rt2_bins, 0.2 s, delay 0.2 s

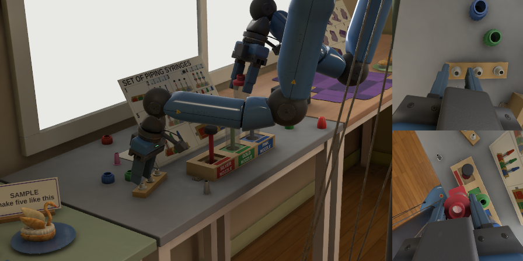R 356 108 1107, 9 37 -92, 97 -26 -1, 45. L 481 404 912, 30 4 -95, 12 -99 0, 34. Base. Camera -575 1489 1554, 59 -74 -33, -79 -61 -3

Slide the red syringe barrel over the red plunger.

0 144 147 123 129 128 133 159 128 128 128 128 128 128 162 128 128 128
